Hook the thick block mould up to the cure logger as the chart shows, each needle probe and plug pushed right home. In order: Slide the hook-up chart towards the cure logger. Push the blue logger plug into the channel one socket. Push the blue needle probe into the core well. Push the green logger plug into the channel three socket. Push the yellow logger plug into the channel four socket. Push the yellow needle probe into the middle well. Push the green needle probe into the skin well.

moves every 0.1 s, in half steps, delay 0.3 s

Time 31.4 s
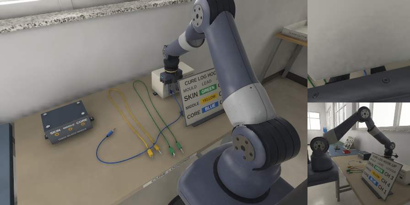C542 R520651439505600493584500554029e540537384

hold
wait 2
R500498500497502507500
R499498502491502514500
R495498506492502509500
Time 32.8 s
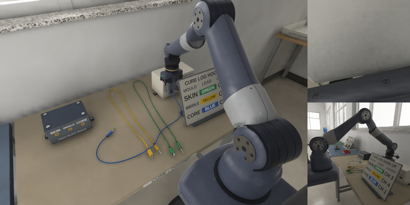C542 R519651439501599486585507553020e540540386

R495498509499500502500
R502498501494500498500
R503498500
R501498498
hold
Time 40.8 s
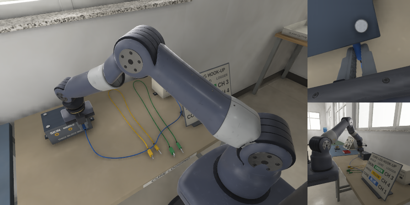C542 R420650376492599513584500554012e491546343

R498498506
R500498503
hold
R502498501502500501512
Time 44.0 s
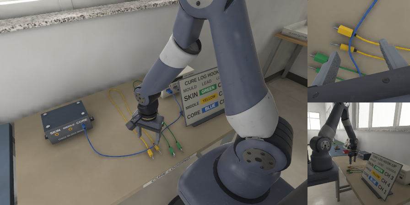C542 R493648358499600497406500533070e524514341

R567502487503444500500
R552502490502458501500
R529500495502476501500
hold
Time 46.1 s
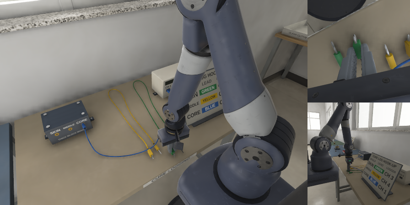C542 R515659353500600500408500460011e523516347

R477492566522500451500
R477500566525500443500
R482506555525500443500
R490512531523498449500
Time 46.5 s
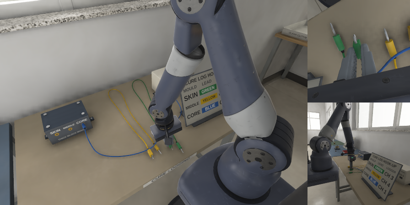C542 R513656360517598507410518461011e520517344

R498514512518498458510
R502508501512500476505
hold
R504500498
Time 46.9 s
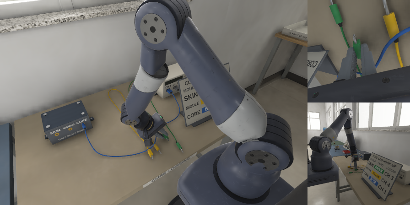C542 R509658371557579524428562468011e504530345

R503500497497500503500
R497500497493500515500
R494500498489500530500
R494500495482500542500
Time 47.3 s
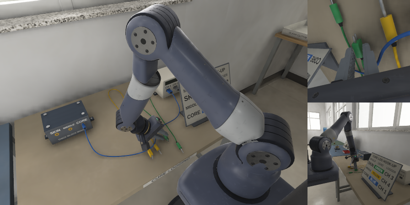C542 R509658371562574527432567471016e498536344

R492500494477500551500
R491500495476500555500
R492500494476500555500
R494502495479500548500
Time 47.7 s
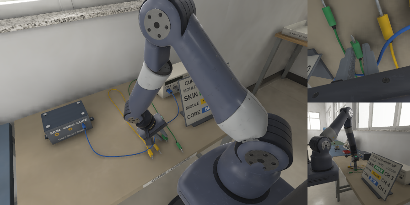C542 R507659370542589518418545464016e506529346

R497500500485500537500
R501490506495500522500
R504480508502500510524
R506478512509500505500
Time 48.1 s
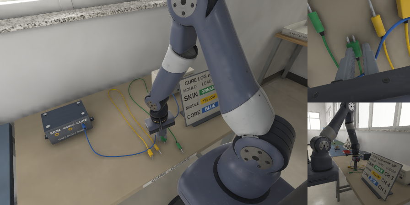C542 R505659369506600503409507460016e520520351

R507482516512500504500
R504490511
hold
R502500501
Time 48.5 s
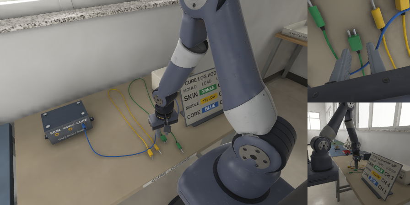C542 R506655372498600506408500460034e526517351

hold
R503502500502500501490
R501514498
R503526497
R504532498500502500500
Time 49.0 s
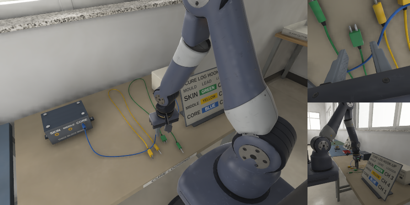C542 R506655373497600508408500460039e527516351

R503528500
R500516500
hold
hold
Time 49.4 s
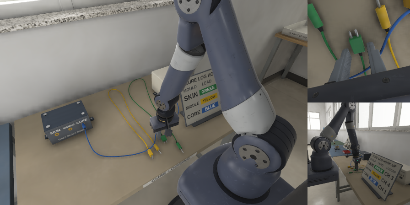C542 R507660372497600508408500461030e523519354

R503498500500500500470
hold
hold
hold
hold
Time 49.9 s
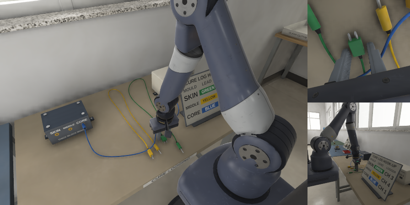C542 R507662372497600508408500461030e522521355

hold
R499478514504514501500
R496456533507530503500
R494438552512544502500
R493430569516556503500
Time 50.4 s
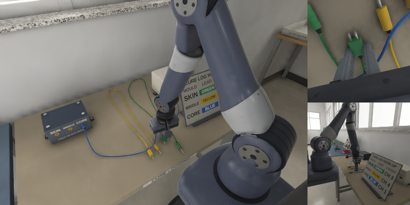C542 R507662372497600508408500461019e522521355

R494438575517562501500
R499450574517564498500
R502462571517566495500
R507472568515566494500
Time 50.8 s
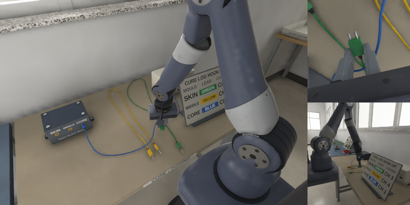C542 R505651381498599515401500486019e530514350

R512480561512564494500
R515484558508566496500
R518488554505566497500
R524492550504566495500
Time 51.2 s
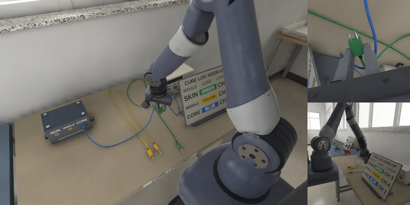C542 R505641398512596526408501539019e531514350

R525496546503564497500
R527498543501564498500
R530500542500566500500
R531500541500564503500
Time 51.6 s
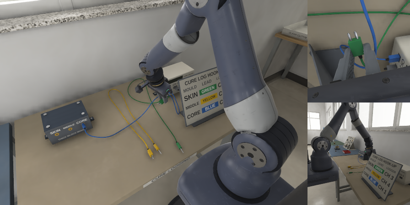C542 R509638410526594520439500579019e529518357

R533502542499564504500
R534502540501566506500
R537504540502564507500
R537506540502564510500
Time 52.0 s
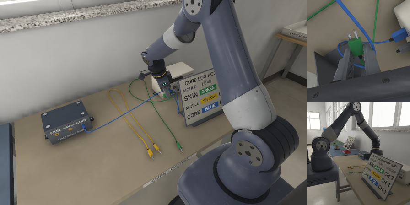C542 R515638420533594505483500599019e530524366

R539510541506564512500
R539510544507564513500
R540514543510564513500
R537514540513560513500
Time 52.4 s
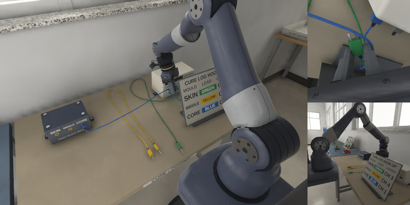C542 R523639429526596491532500595019e536529376

R532514534514552511500
R523512526511540509500
R513506513506522505500
R505500504
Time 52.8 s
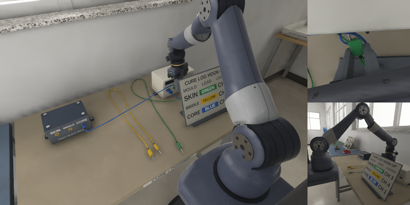C542 R530642437513598488568500573019e544532382

hold
hold
hold
hold
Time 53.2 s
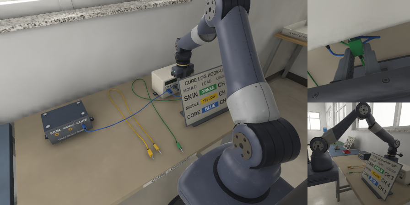C542 R534644442504600492584500554019e548533383

R514502509500500503500
R529506521499502504500
R540512530496502505500
R540516530496500505500
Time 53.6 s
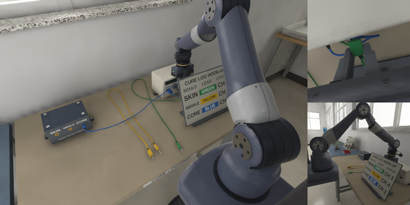C542 R534644442505600492584500554019e548533383

R526520519
R511524509
R502516504
R498504506
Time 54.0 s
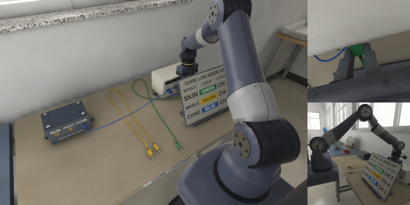C542 R541647448501599490584504553019e552538387

R492498509
R490498512
hold
hold
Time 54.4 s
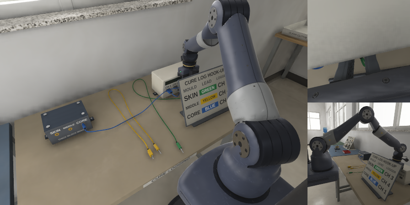C542 R543650450501599490584505553019e553541390

R491500514505502504500
R486500520
R484500526505500504500
R484500526506500505500
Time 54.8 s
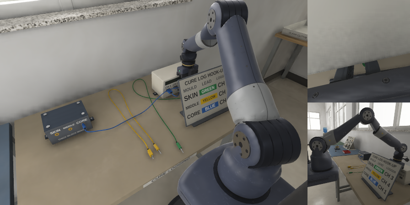C542 R542650451502599489584504553019e552542390

R488500518506500505500
R489500517
hold
hold
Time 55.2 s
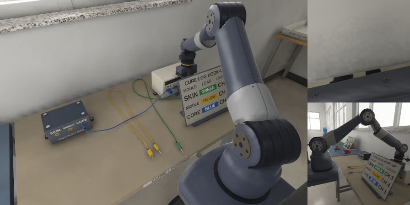C542 R541650453501599490585505553019e552544391

R494500511
R496500505
R499498502
R499498502503500503511
hold
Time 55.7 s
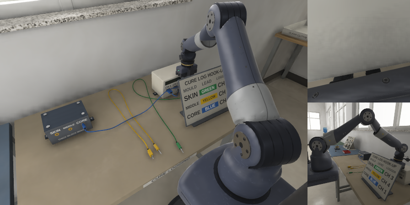C542 R541650453500600490585505553019e552543391

hold
hold
R501496498
R503486497
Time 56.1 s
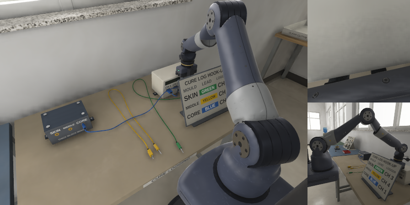C542 R540651453500600492584505553030e552542391

R501472493500498500500
R490460477494490495500
R478456457488478490516
R459458433483462486500
